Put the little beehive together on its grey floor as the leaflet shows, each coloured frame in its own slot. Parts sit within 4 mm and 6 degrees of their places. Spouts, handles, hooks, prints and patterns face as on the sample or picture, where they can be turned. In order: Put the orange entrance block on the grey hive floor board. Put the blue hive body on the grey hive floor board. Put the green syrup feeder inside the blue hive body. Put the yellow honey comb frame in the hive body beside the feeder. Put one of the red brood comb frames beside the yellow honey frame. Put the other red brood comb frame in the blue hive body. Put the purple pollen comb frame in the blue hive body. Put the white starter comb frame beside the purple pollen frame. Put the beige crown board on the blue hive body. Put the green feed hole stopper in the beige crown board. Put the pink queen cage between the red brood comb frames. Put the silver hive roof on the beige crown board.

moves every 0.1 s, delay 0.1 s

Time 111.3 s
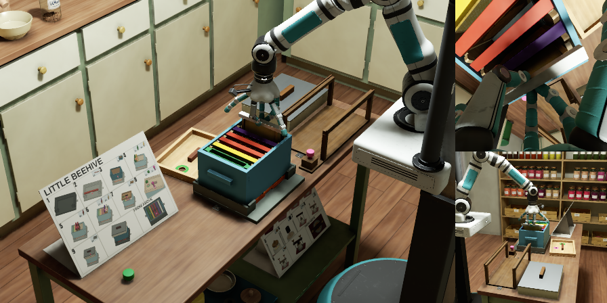C536 R529824741499600498562502579014t500484645i611464629m508512645r493512644l388464629e610700726

R502513500
R502510500
R502505500
hold
hold
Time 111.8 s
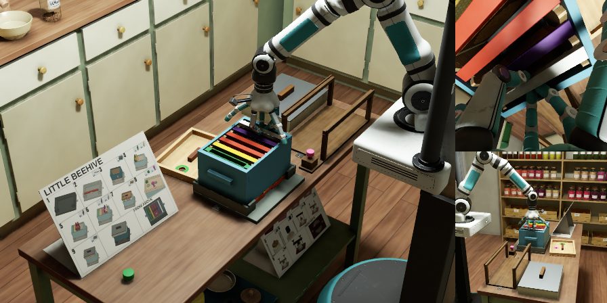C536 R529831742499600498562502579014t500484645i611464629m508512644r493512644l388464629e606702726

Rt500512493m498492495r502493496
Rt500501500m499500500r500500501
Rt500499500m500501500r500501500
Rm501501500r499501500
Rt500500499m501501500
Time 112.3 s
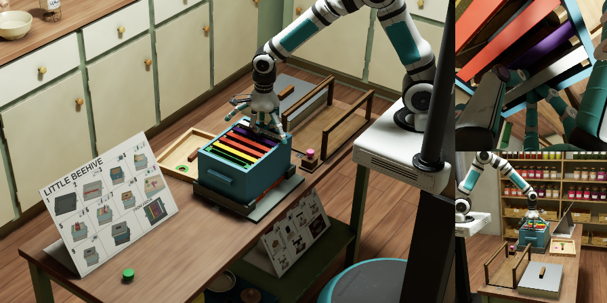C536 R529831741499600498562502579016t500482646i611464629m508512645r493512645l388464629e606702726

Rt500500499m502502500r498502500
Rt500499499m503503501r497503501
Rm503504501
Rm503504501r496504501
hold
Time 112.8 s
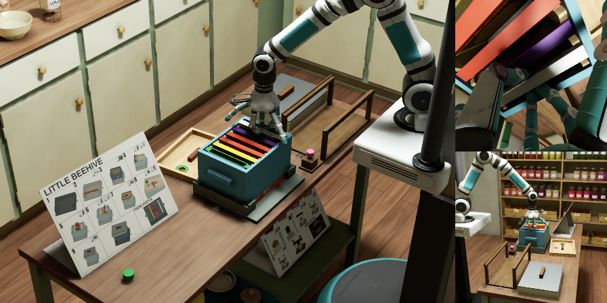C536 R529831741499600498562502579018t500480645i611464629m509513644r492513644l388464629e606702726

R501497500m503504502
R501491500r497504502
R500483504500498500500
R499475510500494500500r500500501
R499477517500489500500t500499501r500500501l499500500
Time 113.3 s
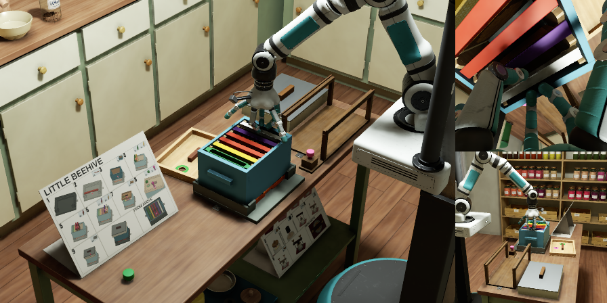C536 R529828742499600498561502579025t500480645i611464629m512517645r488517645l388464629e608701726

R498486524500485500500t500498501i501500500m501501501r499500501
R497497529501482500500i500500501r499501501
R496503530501481500500i501500500m501501501r499501501
R497505530500482501500
R497507530500482501500
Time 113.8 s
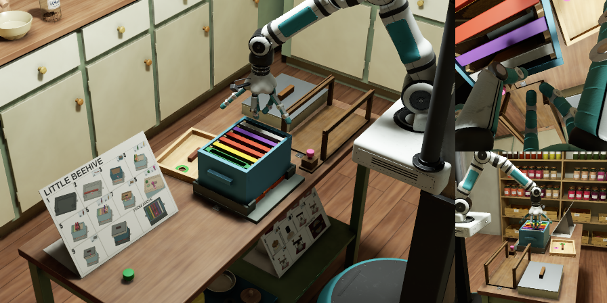C536 R527822755499600499537501593027t500478646i613464629m512518646r488517646l387464629e608702730

R497508530501481500500
R497508530501481500500
R497508529501482500500t500499500
R497508530501482500500
R497508530501481501500
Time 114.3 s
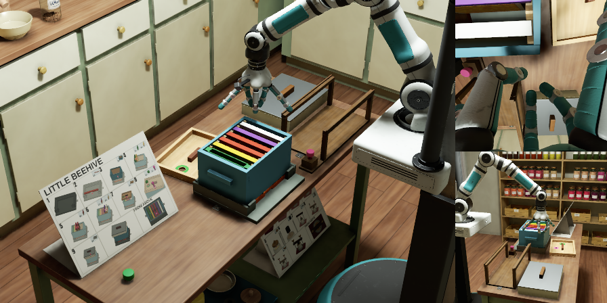C536 R525827770500600499503501600028t500478646i613464629m513518646r487518646l387464629e602706737

R497509530500481501500
R497508529500482500500
R497508529501482500500
R497508530501481500500
R497509530501481500500
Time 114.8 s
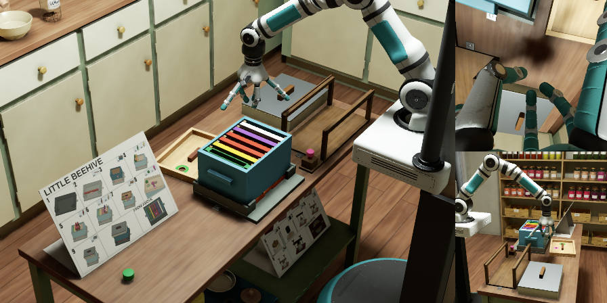C536 R523832786500600499469501595029t500477646i613464629m513518646r487518646l387464629e597712745

R496509530501482501500
R497508529500482501500
R497508529500482500500
R497510530501481500500
R497512530501481500500
